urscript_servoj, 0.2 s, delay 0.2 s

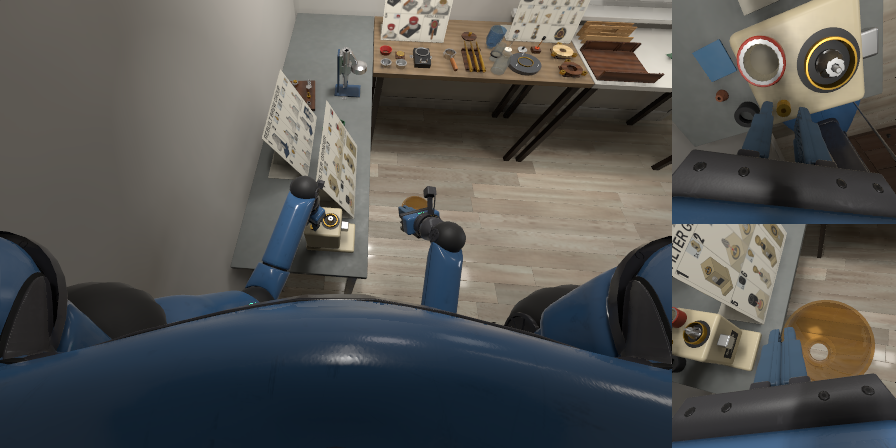R joints 9 -20 130 19 -69 155, 450 -208 310, 68 19 -71, 27 -96 0, 4. L joints -19 6 97 0 -103 166, 451 88 205, 0 0 -100, -55 -83 0, 27. Torso joints 845. Base. Camera 90 2 988, 42 0 -91, 1 -100 0
servoj([0.1647, -0.3510, 2.2653, 0.3296, -1.1972, 2.7009]) # right
rq_move(244) # right
servoj([-0.3334, 0.1050, 1.6960, -0.0009, -1.7977, 2.8903]) # left
rq_move(181) # left
set_torso([0.845])
set_base([0.000, 0.000, 0.0000])

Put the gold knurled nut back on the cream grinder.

servoj([0.1628, -0.3525, 2.2672, 0.3278, -1.1962, 2.7020]) # right
servoj([-0.3329, 0.1013, 1.6944, -0.0025, -1.7926, 2.8902]) # left
set_base([0.000, 0.000, 0.0001])
